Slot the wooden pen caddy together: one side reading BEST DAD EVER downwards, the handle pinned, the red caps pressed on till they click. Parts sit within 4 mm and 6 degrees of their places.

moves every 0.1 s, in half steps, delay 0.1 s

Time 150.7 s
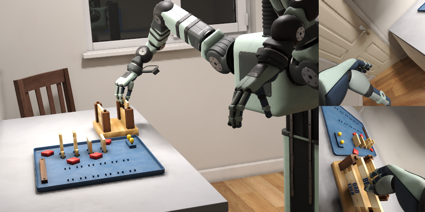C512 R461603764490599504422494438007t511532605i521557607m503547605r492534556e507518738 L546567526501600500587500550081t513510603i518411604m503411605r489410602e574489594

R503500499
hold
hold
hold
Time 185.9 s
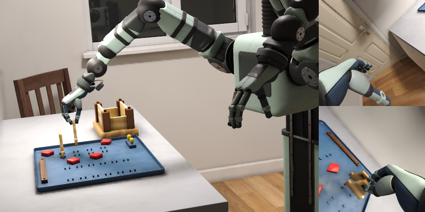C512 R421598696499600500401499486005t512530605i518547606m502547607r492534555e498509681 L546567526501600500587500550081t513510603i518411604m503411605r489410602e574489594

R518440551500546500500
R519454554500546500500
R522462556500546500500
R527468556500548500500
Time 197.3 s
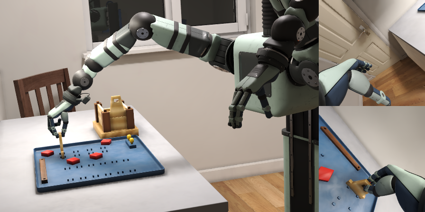C512 R409612689500600500403500476004t512530605i517547606m503547606r492534555e488525683 L546567526501600500587500550081t513510603i518411604m503411605r489410602e574489594

R503472502e505492491
R506450509500506500500e512476491
R511434521500512500500
R520428548501522503500
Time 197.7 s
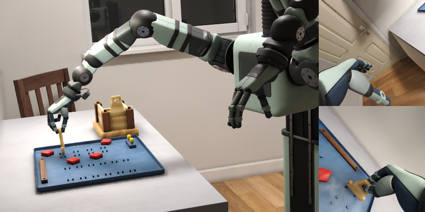C512 R409604691500600500402500479004t512530605i517548606m504546606r492534555e491518682 L546567526501600500587500550081t513510603i518411604m503411605r489410602e574489594

R529430572502532501500
R534436586500540500500
R535446596500546500500
R537458600500546500500
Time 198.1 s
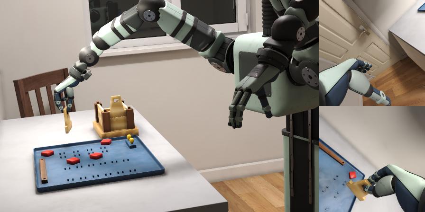C512 R416590707499600500400499505004t512530605i517548606m504546606r492534555e498507684 L546567526501600500587500550081t513510603i518411604m503411605r489410602e574489594

R539464601500546500500
R539468601500548500500
R539472601500548500500
R539478601500548500500
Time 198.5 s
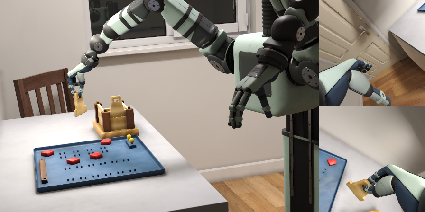C512 R424583730499600500409500541004t512530605i517548606m504546606r492534555e502502689 L546567526501600500587500550081t513510603i518411604m503411605r489410602e574489594

R539480601502550501500
R537484600502548501500
R539486601500548500500
R540490600500546500500
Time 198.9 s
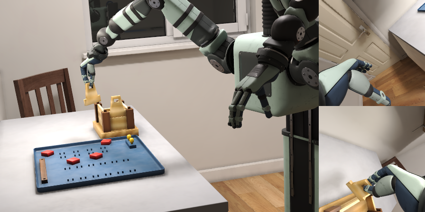C512 R433579752499600500430499572004t512530605i517548606m504546606r492534555e502502695 L546567526501600500587500550081t513510603i518411604m503411605r489410602e574489594

R538496598502546501500
R534500589502542501500
R531506580502538501500
R525514562500530500500
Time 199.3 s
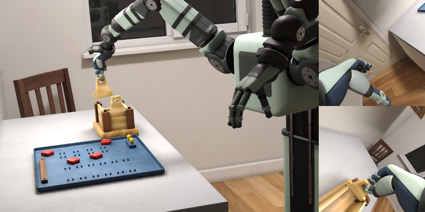C512 R441579773499600500458499591004t512530605i517548606m504546606r492534555e500505703 L546567526501600500587500550081t513510603i518411604m503411605r489410602e574489594

R519518545500522500500e483526520
R513520524502512501500
R506518506
R503508499
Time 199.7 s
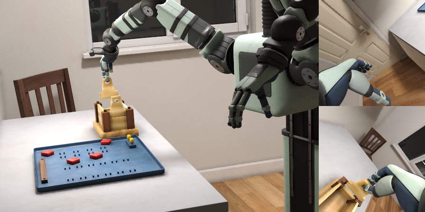C512 R444584782499600501471499596004t512530605i517548606m504546606r492534555e497509706 L546567526501600500587500550081t513510603i518411604m503411605r489410602e574489594

R503500499500500500500
hold
hold
hold
hold
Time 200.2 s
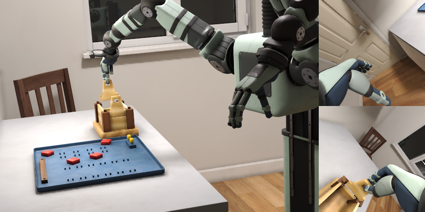C512 R444585782499600501471499596004t512530605i517548606m504546606r492534555e497509707 L546567526501600500587500550081t513510603i518411604m503411605r489410602e574489594

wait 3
R504502498503494507500
R502506497505490510500
R502506497
R504504498
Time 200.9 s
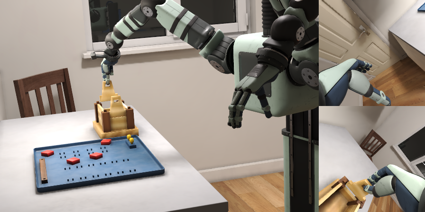C512 R444586781494600503467495594004t512530605i517548606m504546606r492534555e498509706 L546567526501600500587500550081t513510603i518411604m503411605r489410602e574489594

R504506500500498500500
R503506502
R502504501
R501502498
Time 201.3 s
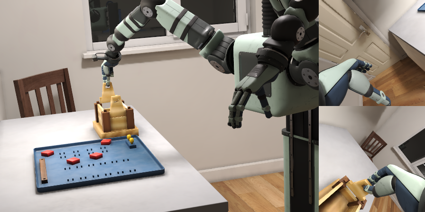C512 R444588782495600503466495594004t512530605i517548606m504546606r492534555e497509706 L546567526501600500587500550081t513510603i518411604m503411605r489410602e574489594

R503502499
hold
hold
R503498499
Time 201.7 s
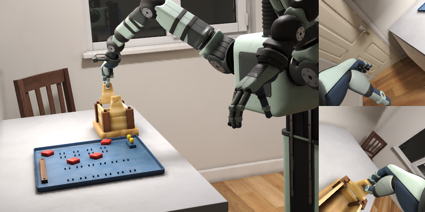C512 R444588782494600503466495594004t512530605i517548606m504546606r492534555e497509706 L546567526501600500587500550081t513510603i518411604m503411605r489410602e574489594

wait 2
R503504499
R504512500499502502500
R504520500
R504522500500500500500
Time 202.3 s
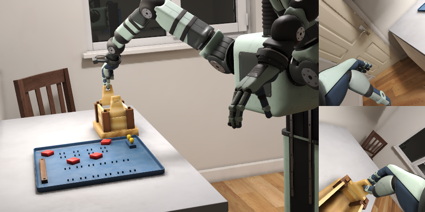C512 R444591782494600503467495594004t512530605i517548606m504546606r492534555e496511707 L546567526501600500587500550081t513510603i518411604m503411605r489410602e574489594

R503516499
R503508499
hold
hold
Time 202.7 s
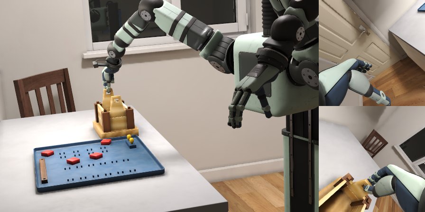C512 R444594782494600503467495594004t512530605i517548606m504546606r492534555e495512708 L546567526501600500587500550081t513510603i518411604m503411605r489410602e574489594

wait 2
R503500499t498492499i500504500m500505499
Rt499493499m501505500
Ri499504500
Rt499492499i500505500m500505500
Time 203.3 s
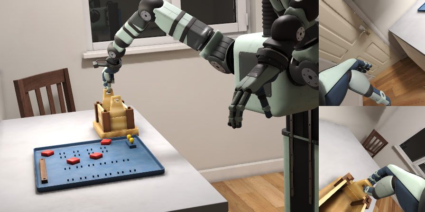C512 R444594782494600503467495594013t511525604i517551606m504550605r492534555e495512708 L546567526501600500587500550081t513510603i518411604m503411605r489410602e574489594

Rt498496500i500504500m499505500
Rt499499501i501504500m499505500
Rt499502501i501503500
hold
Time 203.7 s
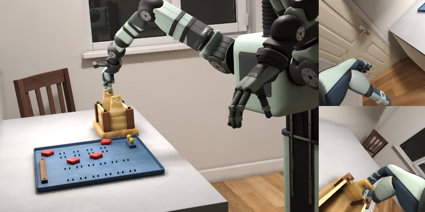C512 R444594782494600503467495594022t510521604i517555606m503556606r492534555e495512708 L546567526501600500587500550081t513510603i518411604m503411605r489410602e574489594

Ri500501499
hold
hold
hold
R503486499t503499500i502501500m502501500
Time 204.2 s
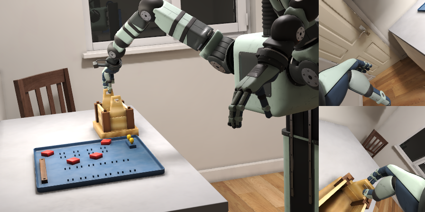C512 R444594782494600503467495594022t510522605i518557605m503556606r492534555e495512708 L546567526501600500587500550081t513510603i518411604m503411605r489410602e574489594

R501472494500498500500t503495500i502504500m502505500
R496462476500492500500i502505500
R490460454500486500500t501496500
R480466425500478500500
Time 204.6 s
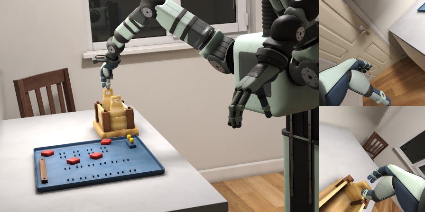C512 R442587777494600503461495592031t513518605i520561605m505561606r492534555e498507704 L546567526501600500587500550081t513510603i518411604m503411605r489410602e574489594

R472476403501470498500
R469488394501466498500
R468496391500466500500
R469500394500466500500
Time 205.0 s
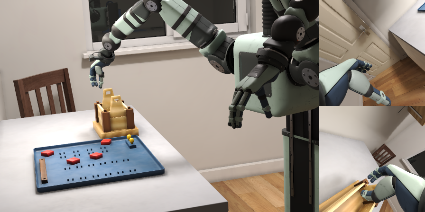C512 R435584754494600502440495580032t513517605i520562605m505561606r492534555e501503692 L546567526501600500587500550081t513510603i518411604m503411605r489410602e574489594

R470504392500466500500
R469508390500466500500e501506449
R470510392501466498500
R468512391501464498500
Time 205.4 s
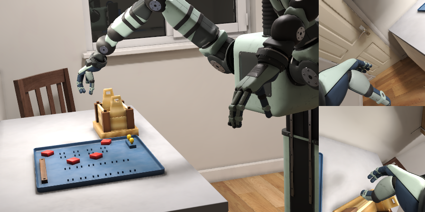C512 R427586730495600501421495561032t513517605i520562605m505561606r492534555e502504681 L546567526501600500587500550081t513510603i518411604m503411605r489410602e574489594

R467514393500466500500
R469516394500466500500
R470518392500466500500
R469522394500466500500
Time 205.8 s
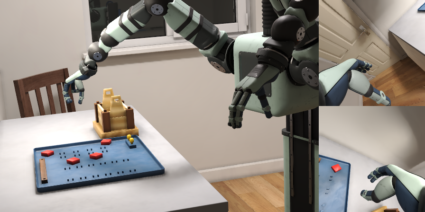C512 R419589706495600500408495538032t513517605i520562605m505561606r492534555e502507673 L546567526501600500587500550081t513510603i518411604m503411605r489410602e574489594

R469524394500466500500
R469526394500466500500
R470530395502466501500
R470534400502466501500
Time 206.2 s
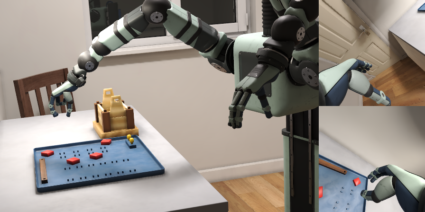C512 R411596683495600500401495513032t513517605i520562605m505561606r492534555e499513668 L546567526501600500587500550081t513510603i518411604m503411605r489410602e574489594

R470536400500468500500
R472542403500470500500
R475548407500470500500
R478552421499474502500
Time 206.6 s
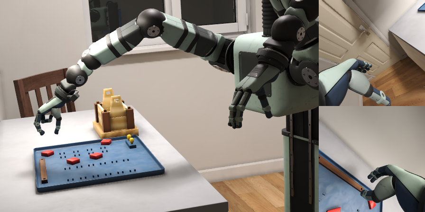C512 R404605661495600499401495489032t513517605i520562605m505561606r492534555e493525665 L546567526501600500587500550081t513510603i518411604m503411605r489410602e574489594

R482552437499480502500
R489552456500486500500
R496546476500490500500
R499534490
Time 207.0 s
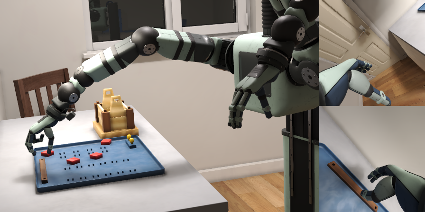C512 R400617650495600499403495477032t513517605i520562605m505561606r492534555e489537664 L546567526501600500587500550081t513510603i518411604m503411605r489410602e574489594

R501522498
R502510501
hold
hold
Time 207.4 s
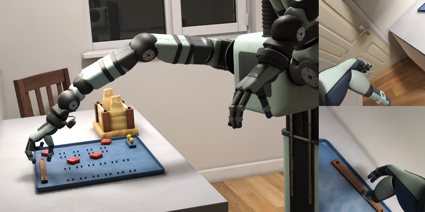C512 R400620650495600499403495477032t513517605i520562605m505561606r492534555e488540665 L546567526501600500587500550081t513510603i518411604m503411605r489410602e574489594

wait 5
R493498500498500508500
R484500500495500516500
R481502500496500518500
R482502498497500517500
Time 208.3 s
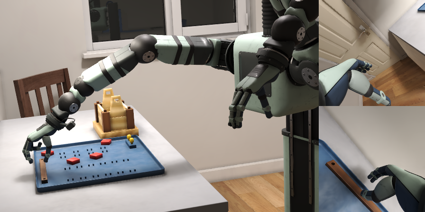C512 R396620650486599497404485477032t513517605i520562605m505561606r492534555e488541664 L546567526501600500587500550081t513510603i518411604m503411605r489410602e574489594

R491508499498500511500
R500516500e498524496
R503516499e498524496
R502512501
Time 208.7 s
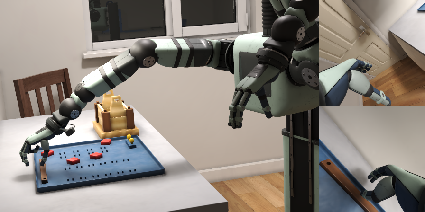C512 R395624650481598496405481477032t513517605i520562605m505561606r492534555e488545663 L546567526501600500587500550081t513510603i518411604m503411605r489410602e574489594

R502506501
R503504502
R512504503
R518502504
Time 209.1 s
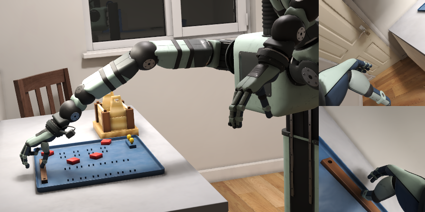C512 R395624650481598496405481477030t513519604i520562605m505561606r492534555e488545663 L546567526501600500587500550081t513510603i518411604m503411605r489410602e574489594

R522502506
R520500505t500496500
R514496504
R508490502498502499500t500496501
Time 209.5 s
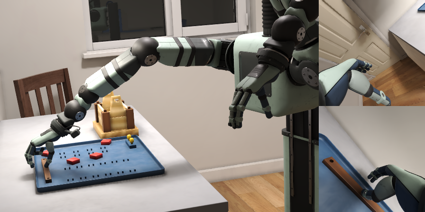C512 R399624650481598496405481477031t513518604i520562605m505561606r492534555e490542661 L546567526501600500587500550081t513510603i518411604m503411605r489410602e574489594

R510480504500502493500
R518474504504500486500t500500501
R522478506505500484500t500501500
R520486505505500484500
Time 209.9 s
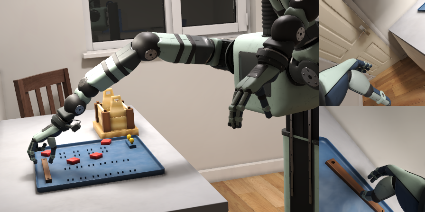C512 R402620651490599498403489477033t513516605i520562605m505561606r492534555e490537662 L546567526501600500587500550081t513510603i518411604m503411605r489410602e574489594

R512494503
R503496502500500496500
hold
hold
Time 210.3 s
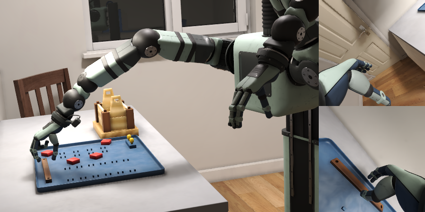C512 R403620651495600499403495477032t513517605i520562605m505561606r492534555e490536662 L546567526501600500587500550081t513510603i518411604m503411605r489410602e574489594

hold
R501508498503496499500t500502500m500499500
R500520496503494499500t500507499i500498500m500497499r500500499
R499528497503496499500t500502500i500499500m500498500r500499500
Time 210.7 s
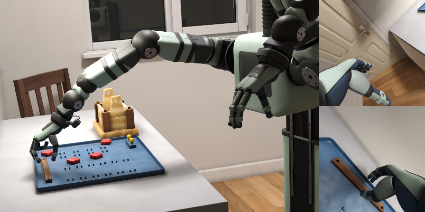C512 R403622651495600500403496475030t513519605i520562605m505560605r492534555e490539663 L546567526501600500587500550081t513510603i518411604m503411605r489410602e574489594

R500528500i500498500r500500501
R502522501r500500501
R503514499
R503504499
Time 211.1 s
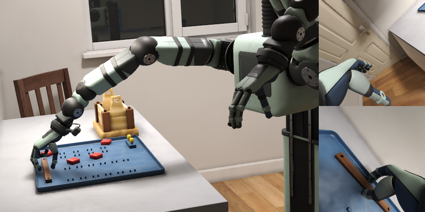C512 R403627651496600501403496474028t513519605i520560605m505559606r492534556e489543663 L546567526501600500587500550081t513510603i518411604m503411605r489410602e574489594

hold
hold
Rt501507500i498497501m498495500
Rt501509500m498496501
hold
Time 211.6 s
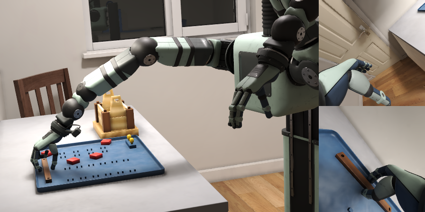C512 R403627651496600501403496474021t513524605i519558606m504556606r492534556e489543663 L546567526501600500587500550081t513510603i518411604m503411605r489410602e574489594

Ri500497500m499496500
Rt500503499i500497500m499495499
Rt500504499i500497500
Rt500506498i500497500m500495499
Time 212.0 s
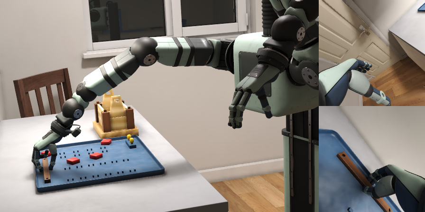C512 R403627651496600501403496474015t514527605i518555606m502554606r492534556e489543663 L546567526501600500587500550081t513510603i518411604m503411605r489410602e574489594

Rt499507498i500497500m500495499
Rt499509498i500497500
Rt499510497i500496500
Rt499511497
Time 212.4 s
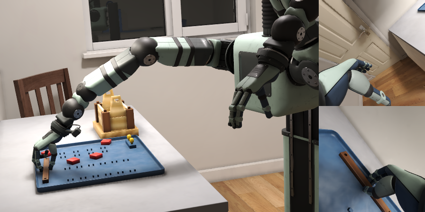C512 R403627651495600501403496474014t513528605i518555607m502553607r492534556e489543663 L546567526501600500587500550081t513510603i518411604m503411605r489410602e574489594

hold
hold
hold
R502500501
hold
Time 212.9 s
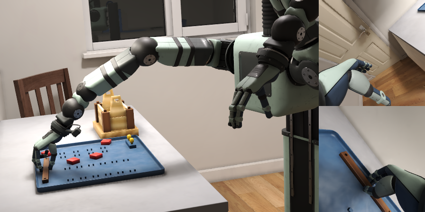C512 R403627651495600501403496474013t513528605i519555607m502554607r492534556e489543663 L546567526501600500587500550081t513510603i518411604m503411605r489410602e574489594

hold
R503488502
R502472504
R507446511
